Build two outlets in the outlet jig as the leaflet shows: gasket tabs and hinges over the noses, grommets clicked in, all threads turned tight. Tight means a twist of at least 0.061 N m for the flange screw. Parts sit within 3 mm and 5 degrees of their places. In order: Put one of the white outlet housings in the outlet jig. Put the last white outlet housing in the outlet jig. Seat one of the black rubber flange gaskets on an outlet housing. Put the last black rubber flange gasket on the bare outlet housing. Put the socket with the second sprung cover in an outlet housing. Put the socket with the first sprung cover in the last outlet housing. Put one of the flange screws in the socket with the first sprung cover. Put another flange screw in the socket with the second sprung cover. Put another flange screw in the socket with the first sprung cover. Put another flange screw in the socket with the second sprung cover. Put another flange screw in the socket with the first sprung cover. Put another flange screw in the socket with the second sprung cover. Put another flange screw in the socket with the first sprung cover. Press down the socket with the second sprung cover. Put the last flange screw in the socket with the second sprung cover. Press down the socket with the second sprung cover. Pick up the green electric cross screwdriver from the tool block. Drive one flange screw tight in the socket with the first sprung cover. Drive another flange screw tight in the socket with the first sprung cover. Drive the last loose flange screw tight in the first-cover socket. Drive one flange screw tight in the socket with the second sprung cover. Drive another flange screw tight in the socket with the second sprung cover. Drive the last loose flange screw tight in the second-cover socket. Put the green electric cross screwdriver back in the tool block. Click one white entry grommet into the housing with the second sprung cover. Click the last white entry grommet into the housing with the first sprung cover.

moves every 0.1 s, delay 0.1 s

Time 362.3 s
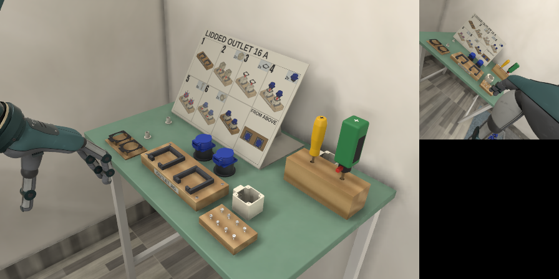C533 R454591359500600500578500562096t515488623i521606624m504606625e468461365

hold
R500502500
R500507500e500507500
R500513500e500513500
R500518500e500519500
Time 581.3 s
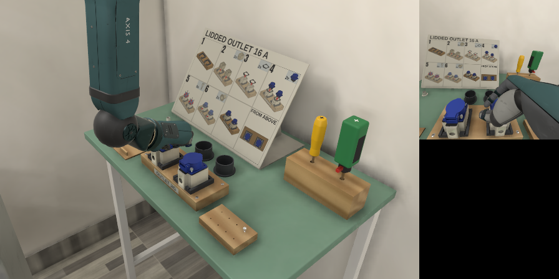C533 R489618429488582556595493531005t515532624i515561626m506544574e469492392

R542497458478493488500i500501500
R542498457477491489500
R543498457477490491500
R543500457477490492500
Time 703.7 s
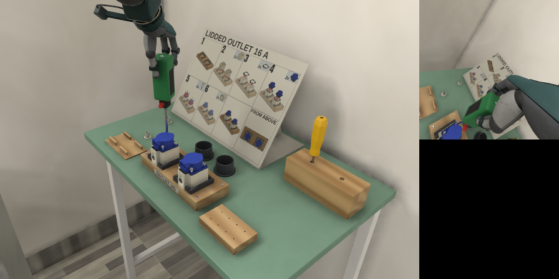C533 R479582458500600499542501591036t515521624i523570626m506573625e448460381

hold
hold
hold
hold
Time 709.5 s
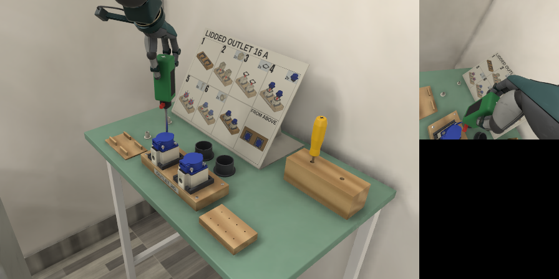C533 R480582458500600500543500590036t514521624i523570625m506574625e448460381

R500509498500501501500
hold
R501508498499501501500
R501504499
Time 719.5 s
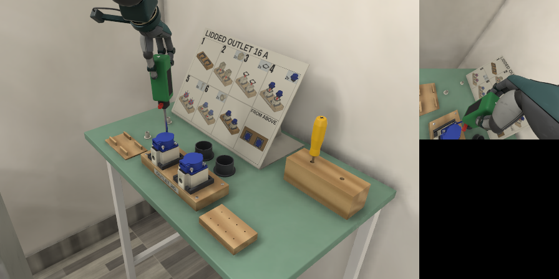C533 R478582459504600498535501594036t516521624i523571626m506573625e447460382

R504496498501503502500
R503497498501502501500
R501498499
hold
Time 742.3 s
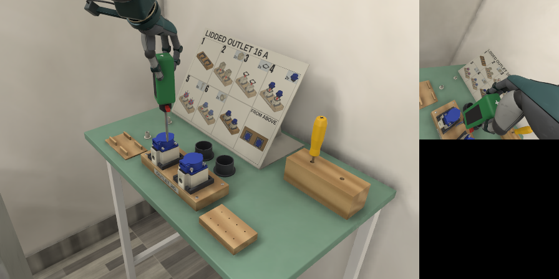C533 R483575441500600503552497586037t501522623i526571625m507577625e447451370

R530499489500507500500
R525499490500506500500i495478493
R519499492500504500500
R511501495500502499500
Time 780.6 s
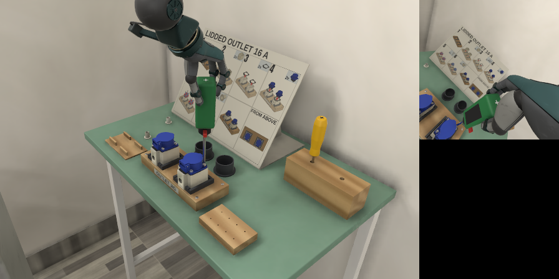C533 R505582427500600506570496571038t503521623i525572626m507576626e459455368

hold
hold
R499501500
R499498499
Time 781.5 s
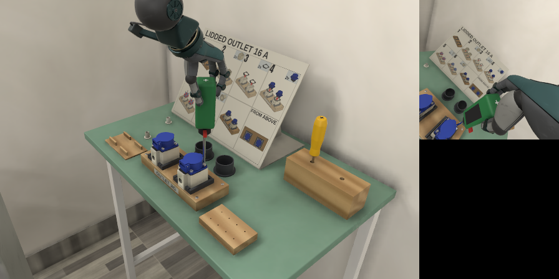C533 R505583427500600506570496571038t503521623i525572626m507576626e459455368

R492498507496490495500
R493499505497492496500
R496499503498495498500
R497498502
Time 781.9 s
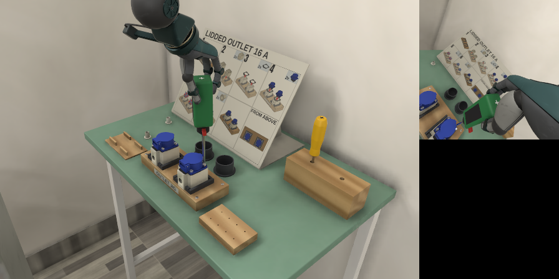C533 R503582429504600503563495578038t503521623i525572626m507576626e458455369

R498497501499498499500
R499497500
R500497500500500500500
R501496499501502501500
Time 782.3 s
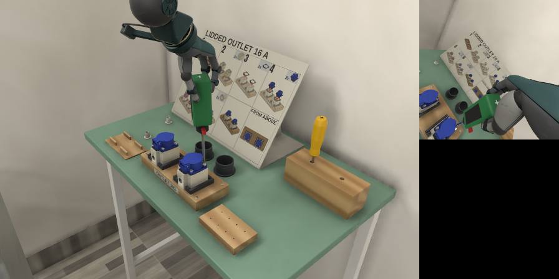C533 R503582429506600502560495580038t503521623i525572626m507576626e457454368

R503496498502504502500
R502497498
hold
hold
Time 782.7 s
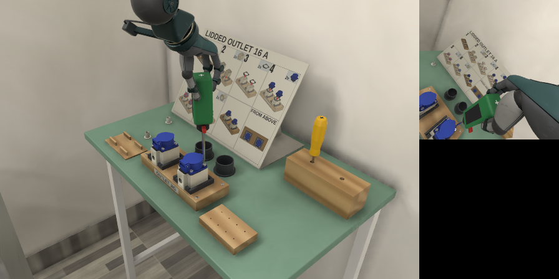C533 R503581429504600503563495578038t503521623i525572626m507576626e457454368

R503496500500502501500
R505493500500503502500
R504494498500503501500
R502497495
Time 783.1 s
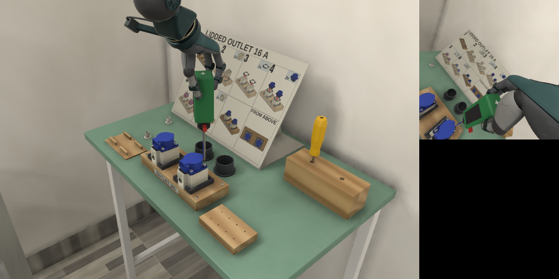C533 R504579429502600503565496576038t503521623i525572626m507576626e457453367

R500499494500501500500
R499500494
Rt511538486m501484495
R500501499
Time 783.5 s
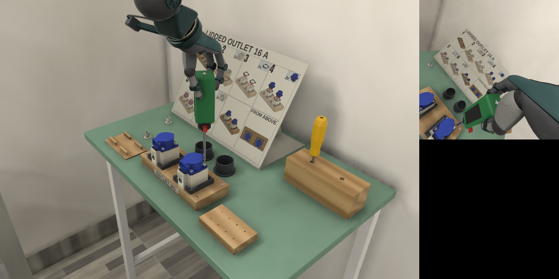C533 R505579427502600503566496575038t503521623i525572626m507576626e457453366

hold
hold
hold
R500500499501501500500
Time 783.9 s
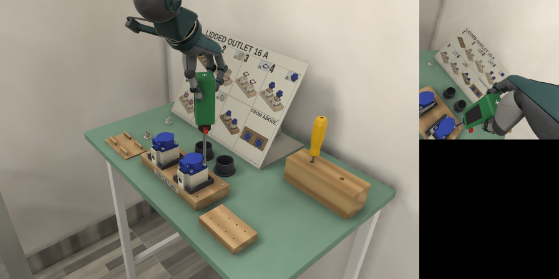C533 R505580427502600503566496575037t502522622i525572626m507576626e457453366

R499501499
R499502500
hold
R500501500
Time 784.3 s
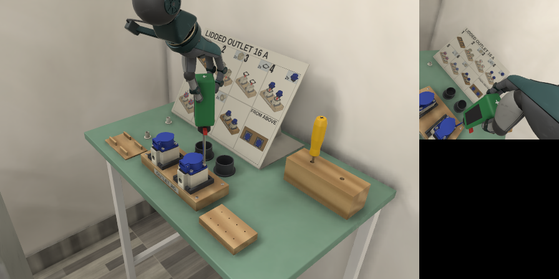C533 R505581427502600504567496574037t502522622i525572626m507576626e458453367

R500501500t513537487i496475491
R500500501
hold
R499499502500499499500
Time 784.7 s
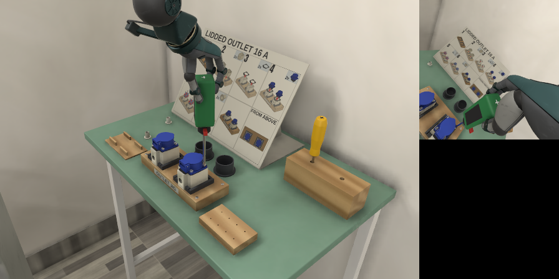C533 R505581427502600504567496574037t502522622i526571625m508576626e458454367

R499499502
R499499502
R500499502
Rt514538487
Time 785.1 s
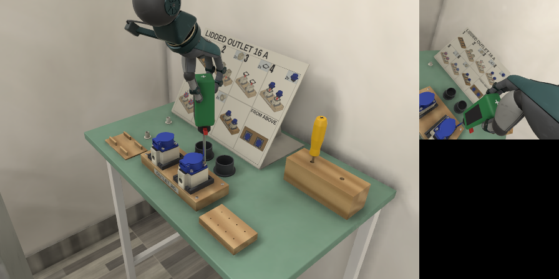C533 R504581428502600504566495575037t502522622i526571625m508576626e458454367

R499499501
hold
hold
hold
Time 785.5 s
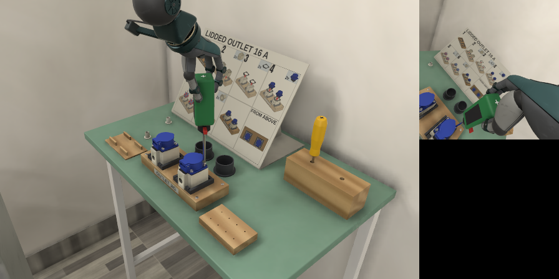C533 R504581428502600504566495575037t502522623i526571625m508576625e458454367

hold
hold
R499500501500500500500
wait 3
R500500499501501500500
R501501499501502501500t515538487
R500505500
R500508500
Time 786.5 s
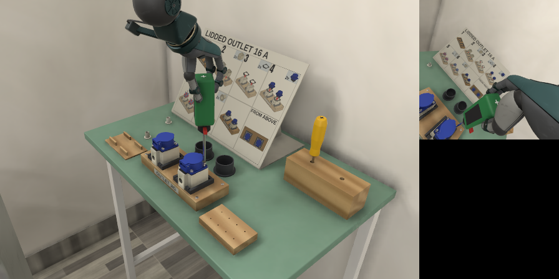C533 R505581428502600505567495574037t503522623i526571625m508576625e458454367

R499509500
hold
Ri496479494m498481494
hold
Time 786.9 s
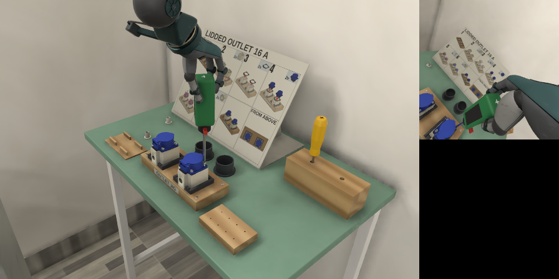C533 R505581428502600505567495574037t503522623i526571625m508576625e458455368

hold
hold
R499509501
hold
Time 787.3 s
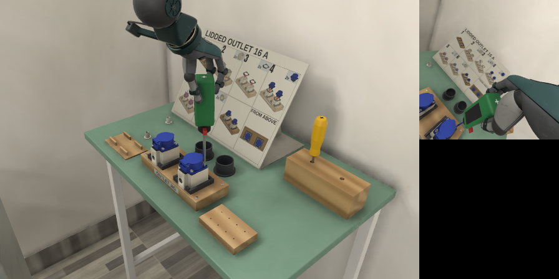C533 R505582428502600505567495574037t504522623i526572625m506576625e458455368

hold
hold
R499508500
R499508499500501501500
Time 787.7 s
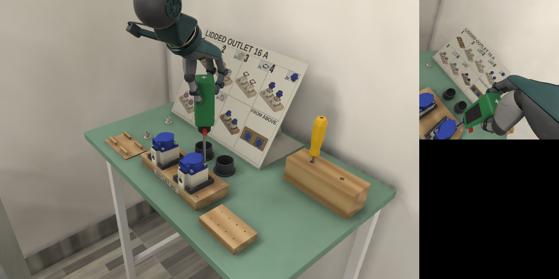C533 R505582428502600505567495574037t504522623i526572626m506576625e459455368

R500508499501501501500
R500508499501501501500
R500508499500501501500
R500507500500501501500
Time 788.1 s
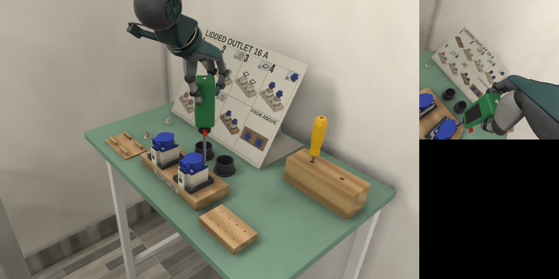C533 R505582427501600506568495573037t504522623i526572626m506576625e459455368

R500507500501501501500
R500507500501501501500
R500507499501501501500
R500506499500501501500
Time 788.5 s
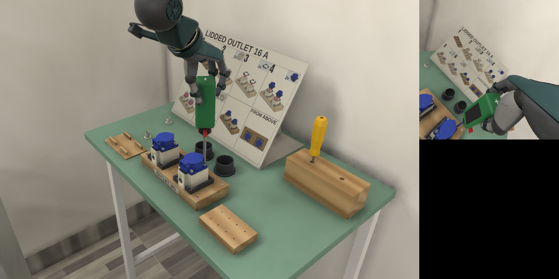C533 R506583427500600506570495571037t504522623i526572626m506576625e459455368

R499503500
R499499501
R500499500
hold
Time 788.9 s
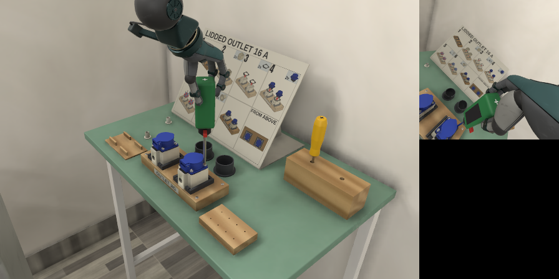C533 R505583427500600506570496571036t504522623i527572626m506576625e459455368

hold
R501502500501501500500
R501505500
R501506499
R501505499
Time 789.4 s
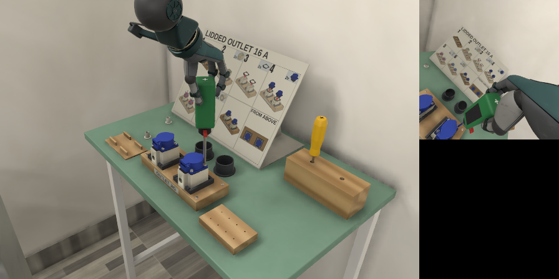C533 R505583427500600507570495571036t503522623i527572626m506576625e459455368

R501502499
R500499500
hold
R501499499
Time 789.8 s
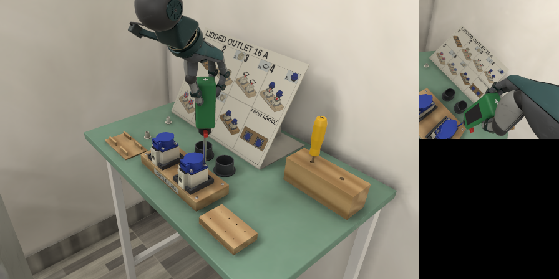C533 R505583427500600506570496571036t502522622i527572626m507576625e459455368

Rt517537487
hold
hold
hold
